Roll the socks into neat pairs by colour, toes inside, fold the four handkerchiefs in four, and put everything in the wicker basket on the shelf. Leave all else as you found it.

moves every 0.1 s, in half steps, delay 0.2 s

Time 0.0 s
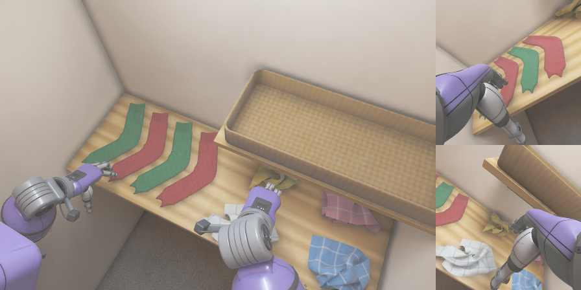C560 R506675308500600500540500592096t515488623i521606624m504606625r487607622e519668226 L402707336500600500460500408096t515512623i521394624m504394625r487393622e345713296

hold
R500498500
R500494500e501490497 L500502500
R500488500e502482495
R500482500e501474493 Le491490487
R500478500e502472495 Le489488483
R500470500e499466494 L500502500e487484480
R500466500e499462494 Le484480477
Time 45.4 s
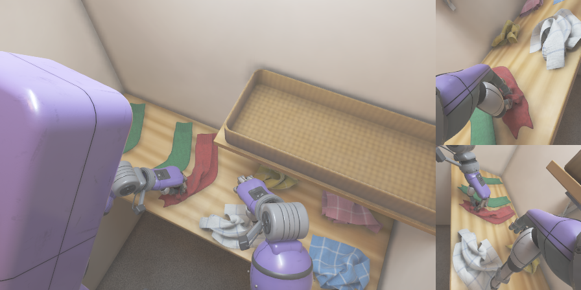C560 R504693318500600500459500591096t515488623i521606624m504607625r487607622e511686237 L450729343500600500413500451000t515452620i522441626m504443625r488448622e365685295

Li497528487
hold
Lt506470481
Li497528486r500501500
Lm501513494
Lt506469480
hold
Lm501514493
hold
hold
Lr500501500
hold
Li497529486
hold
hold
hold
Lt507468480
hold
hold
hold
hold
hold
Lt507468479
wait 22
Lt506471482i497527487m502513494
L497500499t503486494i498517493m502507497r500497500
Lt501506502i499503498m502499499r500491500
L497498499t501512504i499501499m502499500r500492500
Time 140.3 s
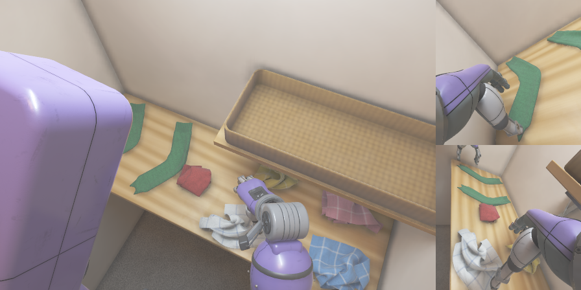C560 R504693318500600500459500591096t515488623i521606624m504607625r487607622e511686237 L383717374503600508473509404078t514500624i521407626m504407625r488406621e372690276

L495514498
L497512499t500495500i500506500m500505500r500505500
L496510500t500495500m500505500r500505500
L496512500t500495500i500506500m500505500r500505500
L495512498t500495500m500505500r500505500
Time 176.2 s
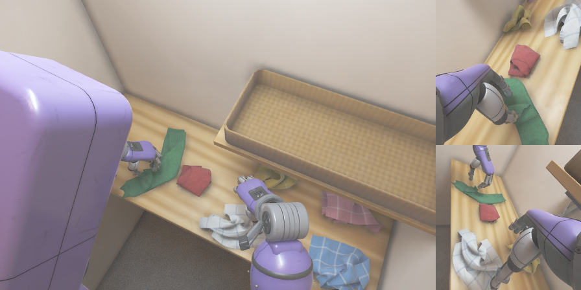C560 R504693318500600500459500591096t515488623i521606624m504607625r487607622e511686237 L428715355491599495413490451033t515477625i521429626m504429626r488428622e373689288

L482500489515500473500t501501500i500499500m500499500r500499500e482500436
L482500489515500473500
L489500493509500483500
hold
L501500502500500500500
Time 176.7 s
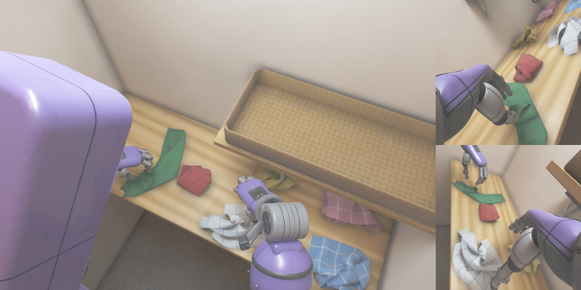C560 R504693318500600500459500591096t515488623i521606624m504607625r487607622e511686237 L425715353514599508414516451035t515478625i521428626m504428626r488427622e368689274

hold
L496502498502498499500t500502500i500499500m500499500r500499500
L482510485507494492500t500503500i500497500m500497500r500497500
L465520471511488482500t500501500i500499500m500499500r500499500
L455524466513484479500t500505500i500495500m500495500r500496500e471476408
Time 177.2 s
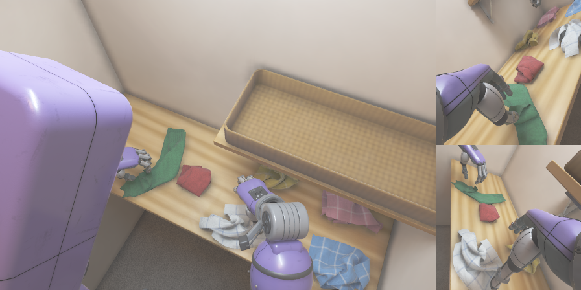C560 R504693318500600500459500591096t515488623i521606624m504607625r487607622e511686237 L424715353516598509415518451036t515479625i521428626m504427626r488427622e367688271

L453524465515484478500t500501500i500499500m500499500r500499500e461466414
L453524465516484479500t500506500i500494500m500494500r500494500e462462420
L454528467516484479500t500501500i500499500m500499500r500499500e468462426
L471526477514486480500t500506500i500495500m500495500r500495500e488476450
L487530489513488483500t500501500i500499500m500499500r500499500e497486470
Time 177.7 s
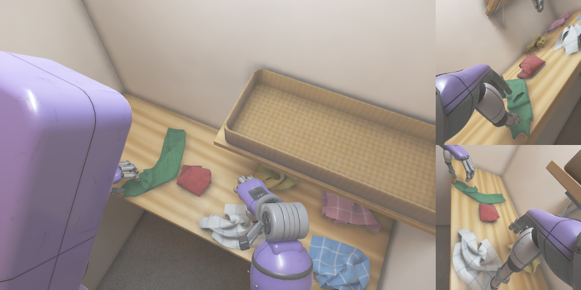C560 R504693318500600500459500591096t515488623i521606624m504607625r487607622e511686237 L414720346530593523426538445044t515483625i521424626m504423626r488423622e361682253

L497530495513488486500t500505500i500495500m500495500r500495500e502492483
L499532494513488486500t500501500i500499500m500499500r500499500e512498484
L496532493513488486500t500504500i500496500m500496500r500496500e525504483
L499530494513490486500e535510485
L500524500509494492500e525510495
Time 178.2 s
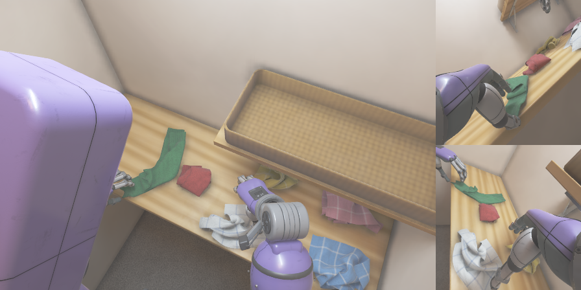C560 R504693318500600500459500591096t515488623i521606624m504607625r487607622e511686237 L411728342540583539441556442054t515488625i521418626m504418626r487418622e361679244

L502522503e510508506
L503518505e500506512
L503518505500500500500e495504512
L501518502e494502510
L501512502e493500508
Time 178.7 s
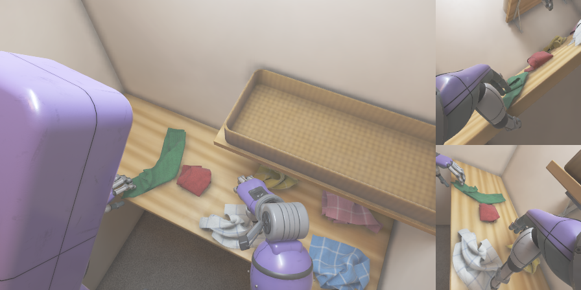C560 R504693318500600500459500591096t515488623i521606624m504607625r487607622e511687237 L411734343543579545446562443059t515490625i521416626m504416626r487415622e364681245

hold
hold
hold
L500502500i499500499
L500504500t500498500i500501500m500502500r500502500e492498502
L499502498t500496500i500501500r500505500e486496503
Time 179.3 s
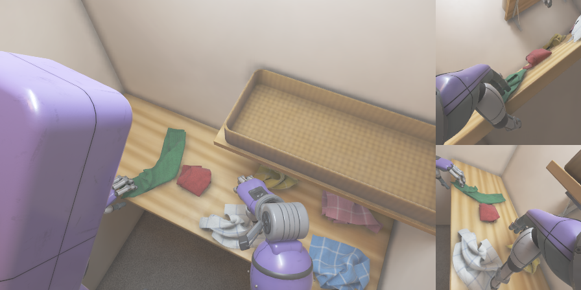C560 R504693318500600500459500591096t515488623i521606624m504607625r487607622e511686237 L411736343542579545446562443059t515490625i521416626m504416626r487415622e364681246

L496500498t501487499i500507500m500505499r500505500e483494503
L496500498t500498500i500504500m500505500r500502500e488494500
L496498498t501490498i500507499m500505499r500503500
L497498495t499502500i500502500m500502500r500502500
L497498495t500499500i500505500m500505500r500504500
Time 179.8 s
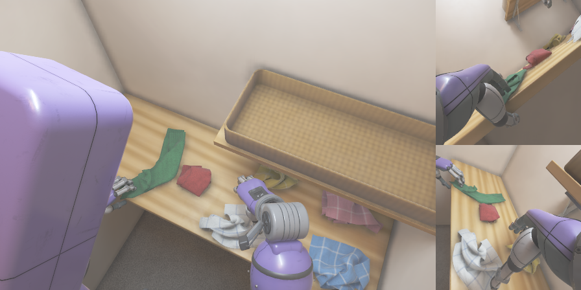C560 R504693318500600500459500591096t515488623i521606624m504607625r487607622e511687237 L411736343543579545446562443050t515483625i521418626m504418625r487420622e361680246

L498498497i500505500m500505500
L496498498t500498500r500505500
L496498498i500505500m500505500r500503500
L495498496t500496500i500503500m500502500r500504500
L496498498t501482496i500511498m500506499r500503500
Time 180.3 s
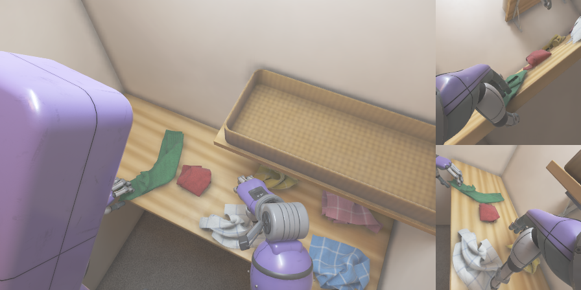C560 R504693318500600500459500591096t515488623i521606624m504607625r487607622e511686237 L410735342543579545446562443043t515481624i521423625m504422625r488425622e360679245

L496498498t500497500i500504500m500505500r500505500
L496496498t500499500i500505500m500505500
L497498495t499507502i500503501m500504501r500505500
L498498497i500505500m500505500r500503500
L498498497i500506500m500506500r500504500
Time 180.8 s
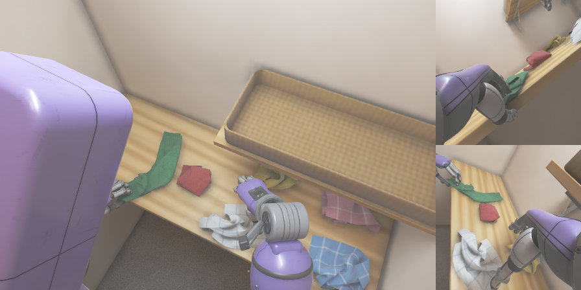C560 R504693318500600500459500591096t515488623i521606624m504607625r487607622e511686237 L409734341543579545446562443031t515474624i521429625m504428626r488431622e360678244

L496498498i500506499m500507499
L496498498i500506500m500507500r500504500
L496498498i500506500m500507500
L495498496t501484497i499508498m500505498r500504500e487492501
L495498496t503466488i499518493m501510495r500504500
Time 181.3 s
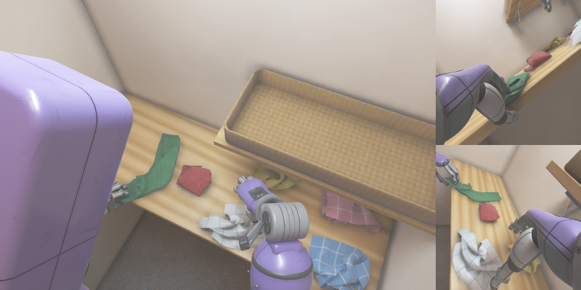C560 R504693318500600500459500591096t515488623i521606624m504607625r487607622e511686237 L408733340543579545446562443027t515477625i521435626m504434627r488437622e359677243

Lt506454478i499525488m501514493r500504500
L496500498t505466481i499522490m501512495r500504500
L496500498t504477488i500519492m500508498
L497500499t504479489r500503500
Lt503478488i499521491m500508498r500503500
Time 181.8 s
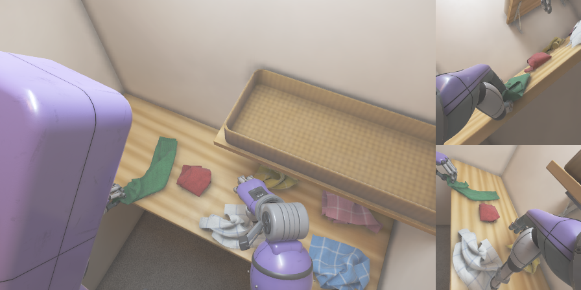C560 R504693318500600500459500591096t515488623i521606624m504607625r487607622e511686237 L407732339543579545446562443000t516454619i520442624m505444622r488442622e357676243

Lt505477487i501523490m501509497r500504500
L500502500t505475485i501525489m501510496
Lt504476485i499524489r500503500
Lt504474485i499525489m500510496
Lt504473483i498526488m500511495
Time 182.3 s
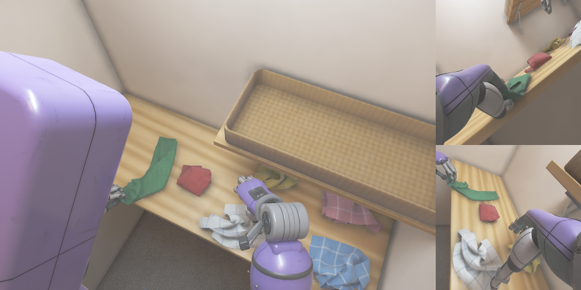C560 R504693318500600500459500591096t515488623i521606624m504607625r487607622e511686237 L407732339543579545446562443000t516453619i520442625m505445623r488447622e357676243

Lt504472483r500501500
Lt504472483i497527487m500512495r500502500
hold
Lm501512495
Lt505472482i498529486r500502499
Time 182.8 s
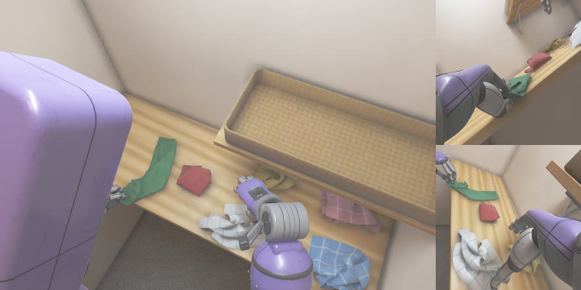C560 R504693318500600500459500591096t515488623i521606624m504607625r487607622e511686237 L407732339543578545446562443000t516451619i521443626m502446624r487449622e357676243

Li498529486
Lm502512495
Lr500501500
Lt505471481e518508495
Lm501512494e537514488
Le551518485
Lr500501500e549518489
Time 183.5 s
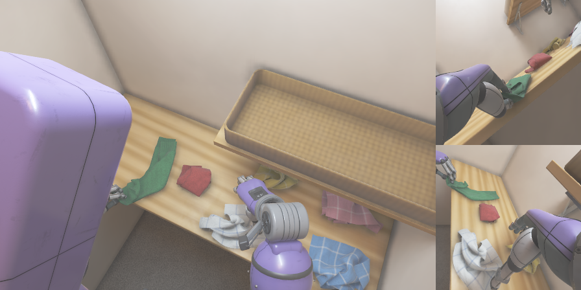C560 R504693318500600500459500591096t515488623i521606624m504607625r487607622e511686237 L407732339543578545446562443000t516452620i521443626m503446624r487451622e360677241

Li498529485
hold
hold
hold
hold
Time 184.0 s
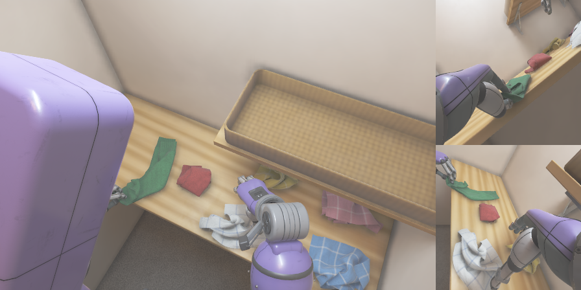C560 R504693318500600500459500591096t515488623i521606624m504607625r487607622e511687237 L407732339543578545446562443000t515452620i521443626m502447624r487451622e366679240

L499502503495500507500
L501498502491500512500e458484508
L504496502490498515500
L504494502490498515500t506470481
L504492502491500517500t505473484i498528487m503510496
L505488502491500517500t504479489i498524490m502507497e442476528
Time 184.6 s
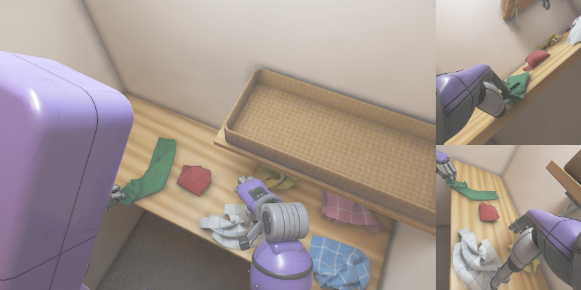C560 R504693318500600500459500591096t515488623i521606624m504607625r487607622e511687237 L408731339536584541441554440000t515452620i521443626m502448623r487452622e358676242

L507486501492500514500t502486494i498520492m502506498e467486519
L506486503492500514500t501490496i498517494m501505498r500501500e497500506
L507490505489500518500t501489496m501505498e528518496
L511490507488500523500e550530495
L513492507487500526500t501488495e549532502
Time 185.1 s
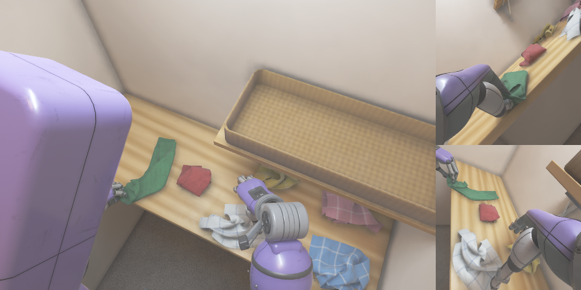C560 R504693318500600500459500591096t515488623i521606624m504607625r487607622e511686237 L408728340524591534434541437000t516453621i520442627m504448625r487452622e352674245

L511492507487500526500i497518493e534526515
L511494507486500524500e520524528
L512490509486500524500e513522534
L514492508486500524500e519524538
L512490509489500525500
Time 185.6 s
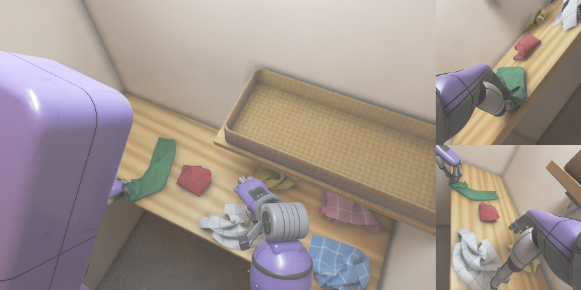C560 R504693318500600500459500591096t515488623i521606624m504607625r487607622e511686237 L411727341506597524428521433000t516453621i521443627m504448625r487453622e360680247

L513492507488500523500
L514492508486500524500e516520553
L517496509480502521500e501516575
L516500512475506517500t502485493i499519492m501507496e503516586
L517502513471506514500t503481491i499522491m501508496e515516588
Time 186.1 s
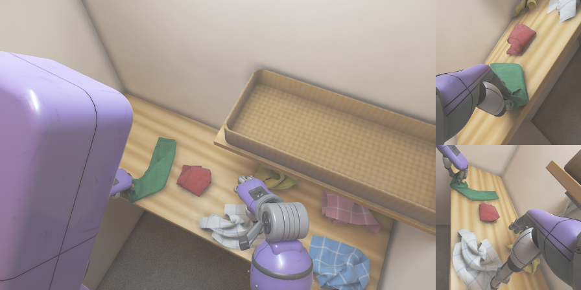C560 R504693318500600500459500591096t515488623i521606624m504607625r487607622e511686237 L413725342485598513427498432000t515453621i520443627m504448625r487453622e365686258

L519500512470506512500t503482491i499521491e527514584
L520498514470506512500t503481491i499522491e534510580
L519502512468506513500t501487494i498518493m500506496
L519502512471506514500i494515494
L519502512471506514500
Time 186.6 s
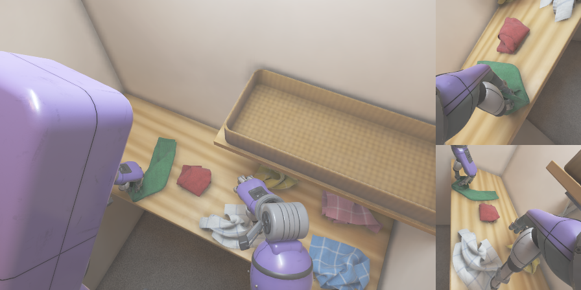C560 R504693318500600500459500591096t515488623i521606624m504607625r487607622e511687237 L417725345472596490425472439000t517454622i526445627m504448626r487453622e369689279

L519504512477508516500m501506497
L518506511483508519500i497516493
L518510508485506522500
L518510508485506522500
L519510510487506521500
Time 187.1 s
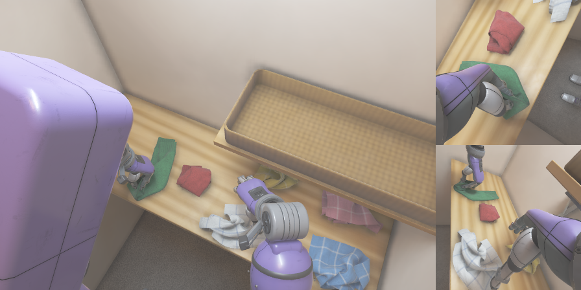C560 R504693318500600500459500591096t515488623i521606624m504607625r487607622e511687237 L421725347458586472428450453000t515453621i523445627m504448625r487453622e379689295

L517508509488506520500
L510506506492504514500
hold
hold
hold
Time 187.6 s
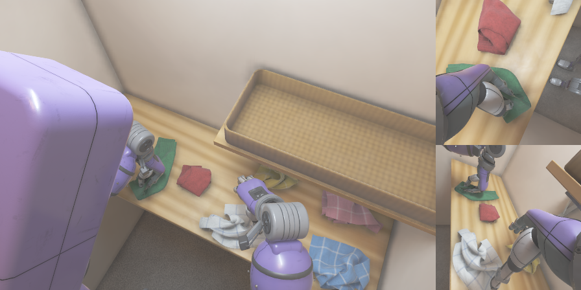C560 R504693318500600500459500591096t515488623i521606624m504607625r487607622e511687237 L424727349442574465437432463000t515453621i523445626m504448625r487453622e388687305

hold
hold
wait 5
L500498500t502489495i497515494m500506497r500499500
L499496498t501497499i497508496m500502498r500496500
L497496499t500508502i498499498m500495499r500489501
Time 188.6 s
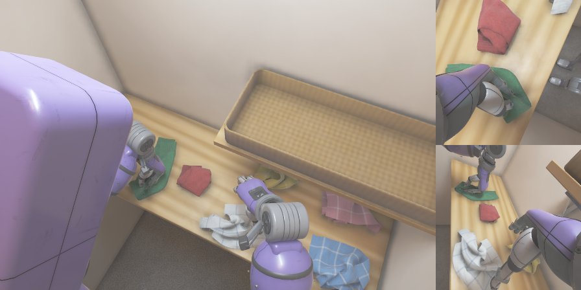C560 R504693318500600500459500591096t515488623i521606624m504607625r487607622e511687237 L424727349442574465436433463000t515453621i524445626m504448625r487453622e388687305

L496496498t500510503i498499499m501496500r500491500
L497496499t500517504i498495499m501491500r500491499
L497496499i499496500m500495501r500496499
L497496499t500509500i499493500m500493500r500493500
L497496499t500503499i500496500
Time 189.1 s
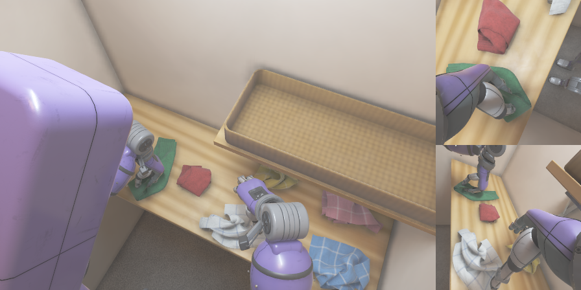C560 R504693318500600500459500591096t515488623i521606624m504607625r487607622e511687237 L424726348442574465436433462009t515465624i521442625m504441625r487442621e387687305

L504496502502500499500
L513496507502500496500r500498500
L518496508i500499500
L518496508502500496500
L517496509502500496500
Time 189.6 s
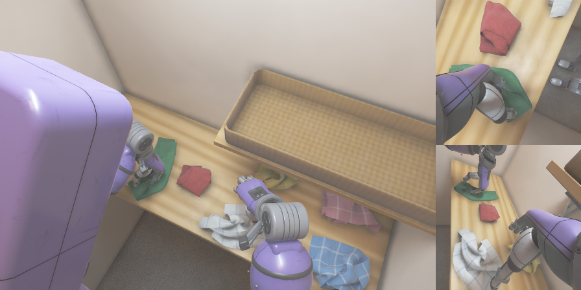C560 R504693318500600500459500591096t515488623i521606624m504607625r487607622e511687237 L426725349443575466435434462019t515470624i521437625m504436625r487435621e388687306

L517496509502500496500
L517496509502502496500
L517494509502502496500
L517496509502500496500
L517494509503500494500t500503500i500498500m500498500r500498500
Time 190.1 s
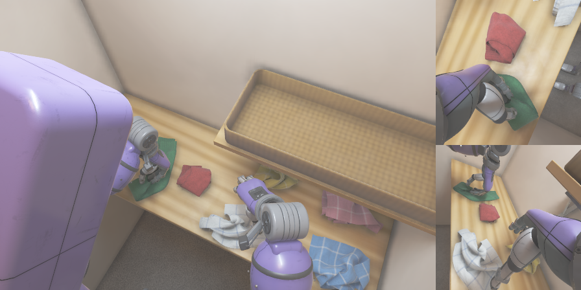C560 R504693318500600500459500591096t515488623i521606624m504607625r487607622e511687237 L430724352446578468433437461019t515470624i521436625m504436625r487435621e391686307

L510488506508500486500
L504480502512500477500t500504500i500496500m500496500r500497500
L496478498515500473500r500497500
L497476499516500472500t500503500i500496500m500496500r500496500
L497478499516500472500
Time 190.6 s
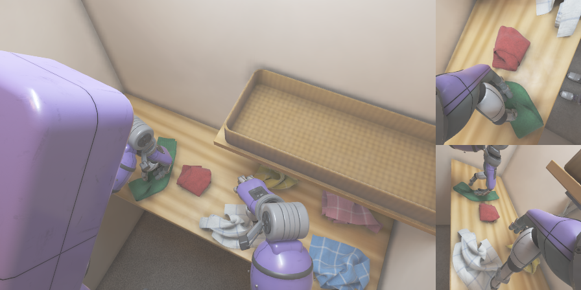C560 R504693318500600500459500591096t515488623i521606624m504607625r487607622e511687237 L433720353457587475425451456026t515474624i521432625m504432625r487432621e388687304

L497478499516500472500t500503500r500498500
L492486493515500473500
L485492490514500476500i500499500m500499500r500499500
L479498487513500479500
L479498487512500480500t500501500i500498500m500498500r500498500
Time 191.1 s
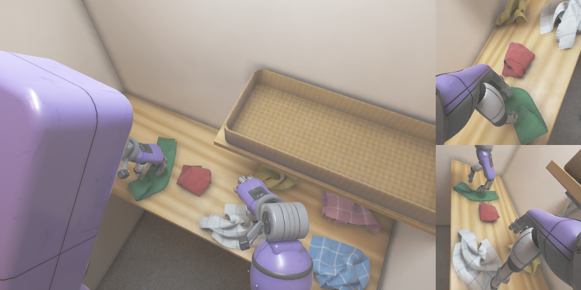C560 R504693318500600500459500591096t515488623i521606624m504607625r487607622e511687237 L432716353479597488416476451032t515477624i521430625m504430625r487429622e380689294

L480498488512500480500
L480498488512500480500t500502500m500498500
L479498487512500480500e476498442
L480500486512500477500i500499500r500499500
L481498488512500477500
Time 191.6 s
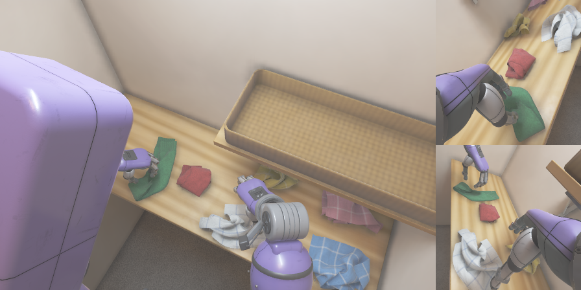C560 R504693318500600500459500591096t515488623i521606624m504607625r487607622e511687237 L427716350496600497414495450035t515478624i521428625m504427625r487427622e373690283

L480500488512500480500t501502500i500498500m500499500r500498500
L480498488512500480500
L481500488512500481500
L488500491507500489500
hold
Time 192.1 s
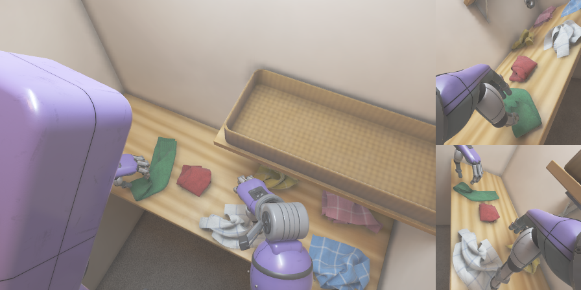C560 R504693318500600500459500591096t515488623i521606624m504607625r487607622e511686237 L423715347516598510415519451039t515480624i521426625m504426625r487425622e366687267

L501500502499500498500
hold
hold
L494514497503500494500i500499500m500499500r500499500
L490526494508500486500t500502500i500498500m500498500r500498500
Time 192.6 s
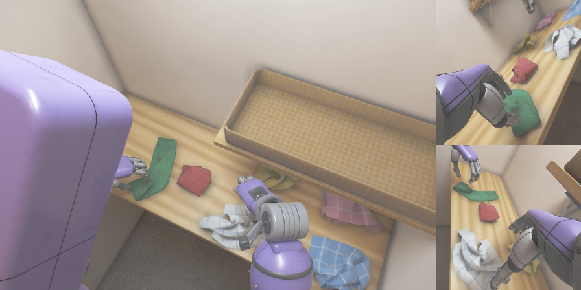C560 R504693318500600500459500591096t515488623i521606624m504607625r487607622e511686237 L422715347519598510416521451039t515481624i521426625m504426625r487425622e365687265

L486534492511500482500t500502501m500498500
L488532495510500485500
L492530498507498492500
L497526499
L500524500
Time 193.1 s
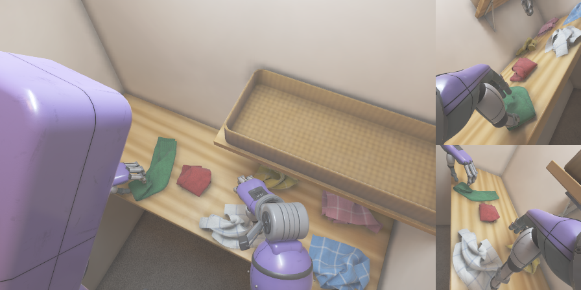C560 R504693318500600500459500591096t515488623i521606624m504607625r487607622e511686237 L420722346529594517419534453043t515483625i521424625m504424625r487423622e364685259

L500522500
L500520500
L500518500e509504500
L500512500
hold
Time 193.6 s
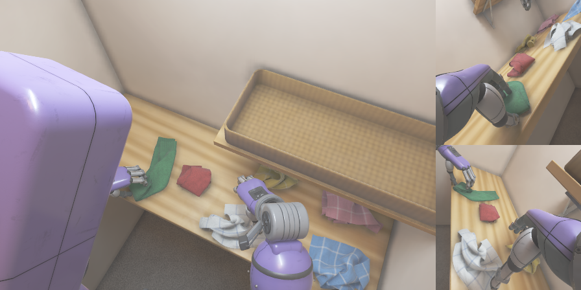C560 R504693318500600500459500591096t515488623i521606624m504607625r487607622e511686237 L420728346530594518419534452043t515482625i521424625m504424625r487423622e364685258

L502508499t500497500i500501500m500501500r500504500
Lt500490498i500506499m500503499r500506500
L500508500t501482497i500510499m500505499
Lt501483496i500510498m500505499r500504500
Lt501492499i500505500m500504500r500503500
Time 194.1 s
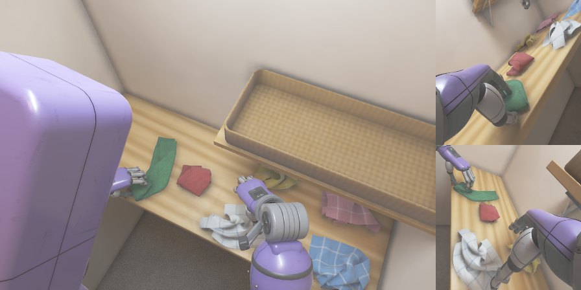C560 R504693318500600500459500591096t515488623i521606624m504607625r487607622e511686237 L420728346529594517419534452034t515476623i521427625m504426625r487428622e365686258

L500500500t500500501m500503500r500505500
Lt499504502
Lt499506501i500498500r500501500
Lt499509502i500496501m500498501r500496500
L499500498t500511502i500495501m500497501r500494500
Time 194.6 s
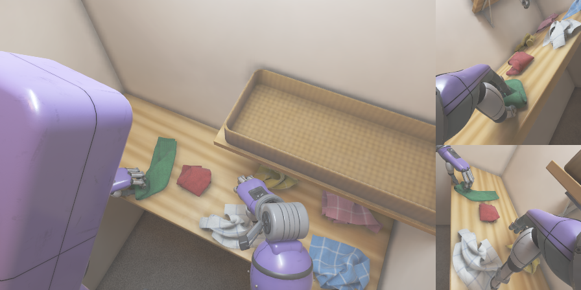C560 R504693318500600500459500591096t515488623i521606624m504607625r487607622e511686237 L420729346529594518419534452019t516467623i521434624m504431624r487434622e365686258

Li500496501
Lt500508501
Lt500509501
Lt500509501
Lt500507501i500502500m500502500r500502500
Lt500507501
L497506499t500503501i500503500r500503500
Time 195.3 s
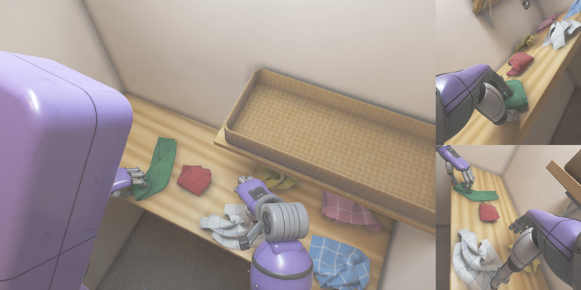C560 R504693318500600500459500591096t515488623i521606624m504607625r487607622e511686237 L420728346529594518419534452030t515474624i521429626m504429625r487429622e365686258

Lt500496499i500504499r500506500
Lt501483496i500510498m500504499
L499506498t502474491i500515495m500508497
Lt502479493i500512497m500507498r500503500
Lt501493498i500505499r500504500
Lt500501501i499502500m500501501
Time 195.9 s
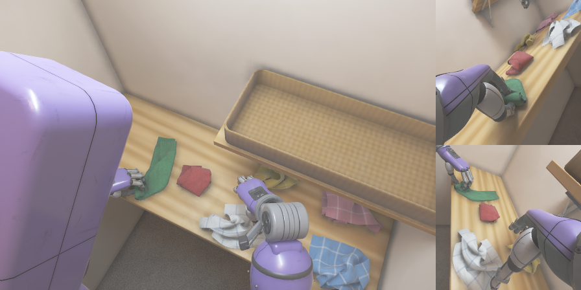C560 R504693318500600500459500591096t515488623i521606624m504607625r487607622e511686237 L419729345529594518419534452005t516458620i521440623m504435623r487435622e365686258

Lt500502502r500503500
Lt500504502i500501500r500503500
L498502501t500501501i500502500m500501500
L497502499t500501500
L497502499501500497500t500493498i500505499m500503500r500501500
Lt501485494i500510497m500505499r500501500
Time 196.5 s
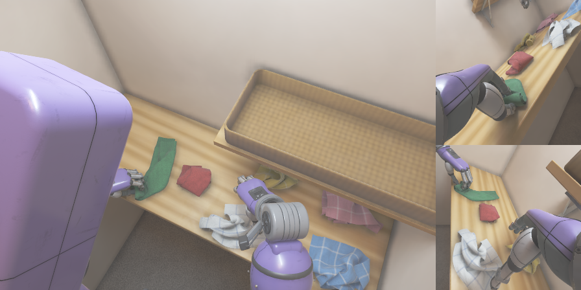C560 R504693318500600500459500591096t515488623i521606624m504607625r487607622e511686237 L419729345529594518419534452008t516462622i521440624m504437624r487440622e365686258

L497502499502500496500t503474487i499516494m501509497
L497502499502500496500t504469483i499520491m501511496r500502500e488496500
L499504498502500496500t505467481i499523490m501511496e487494501
L499504498502500496500m500510496r500502500
L499502498502500495500t505467480i499524489m500511495r500502500
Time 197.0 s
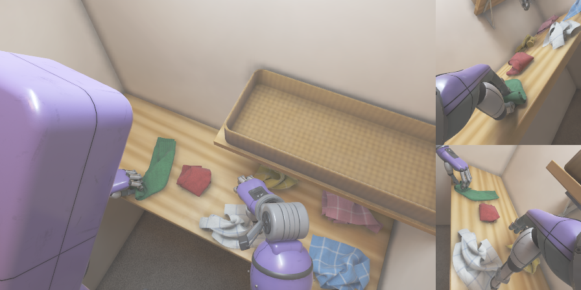C560 R504693318500600500459500591096t515488623i521606624m504607625r487607622e511687237 L419730345532593519420537453002t516458621i520441624m505441624r487442622e364685257

L499504498502500495500i500526489m500512495r500503500
L497504499t505466479
Lt505466479
Li498526488m501513495r500502500
L500502500t504465478
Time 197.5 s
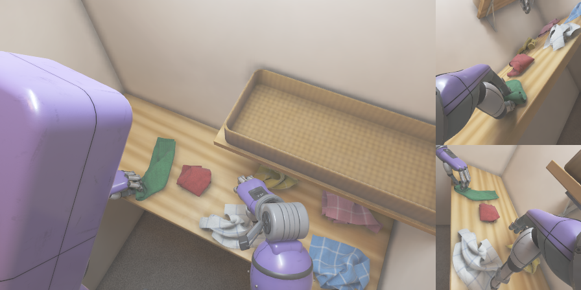C560 R504693318500600500459500591096t515488623i521606624m504607625r487607622e511686237 L419730345535591521422541454001t517457622i522441625m504441624r487445622e363684257

hold
Li499527487m500513494
hold
Lt505464478
hold
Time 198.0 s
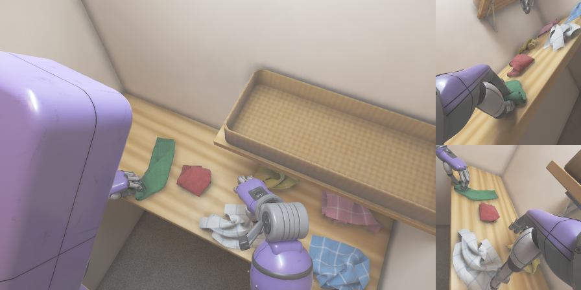C560 R504693318500600500459500591096t515488623i521606624m504607625r487607622e511686237 L419730345535591521422541454001t517458622i521441625m504442625r487447622e363684257

Lr500501500
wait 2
L503496501497500506500
L506490503492498514500
L507484505489498518500
L507482505489496518500
L505482504489496518500
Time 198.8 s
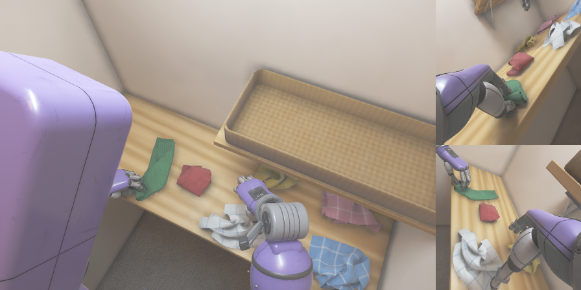C560 R504693318500600500459500591096t515488623i521606624m504607625r487607622e511686237 L419729345530594518420535452001t517457622i522441625m504442625r487448622e363684257

L507482505489496518500
L510484506486496520500i497527487
L512486509483494523500
L513486511483494526500
L513488511483494526500i497527487m501513494
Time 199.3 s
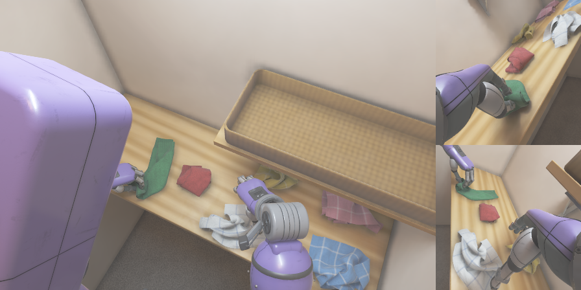C560 R504693318500600500459500591096t515488623i521606624m504607625r487607622e511686237 L421725346514599508417516446001t517458622i522441625m504443625r487448622e365686263

L512488509481492527500t504463477
L512488509481492527500
L514488508481492527500r500501500
L512488509482494524500i497527487
L508492507488496516500
